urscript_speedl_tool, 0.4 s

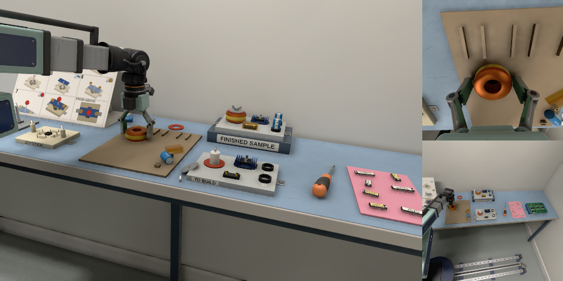R -220 363 916, 0 100 0, 96 0 -27, 79. Base. Camera 388, 2 38 93, 100 -6 0

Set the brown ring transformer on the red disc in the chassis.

speedl(in_tool([0.000, 0.000, 0.000, 0.00, 0.00, 0.00]), a=5)
rq_move(150)
set_base([0.000, 0.000, 0.000])
